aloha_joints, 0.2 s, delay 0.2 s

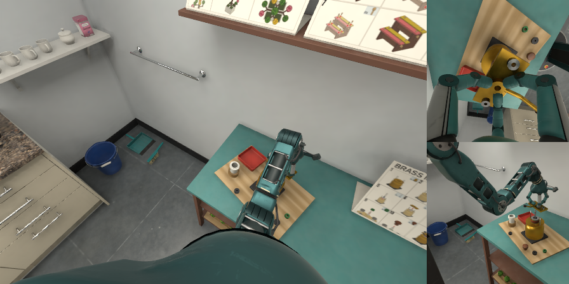R joints 8 29 88 -14 -79 -161, 582 -101 238, 0 0 -100, -87 50 0, 22, tips 0 -20 135, 16 9 135, -17 10 135. Torso joints 829. Base. Camera 101 27 918, 58 22 -78, 35 -93 0
[0.147, 0.506, 1.532, -0.242, -1.380, -2.805, 0.15, 0.000, -0.020, 0.135, 0.016, 0.009, 0.135, -0.017, 0.010, 0.135, 0.829, 0.000, 0.000, 0.000]

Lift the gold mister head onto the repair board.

[0.285, 0.610, 1.353, -0.201, -1.293, -2.855, 0.05, 0.000, -0.006, 0.125, -0.002, -0.002, 0.120, 0.002, -0.001, 0.120, 0.830, 0.000, 0.000, 0.000]
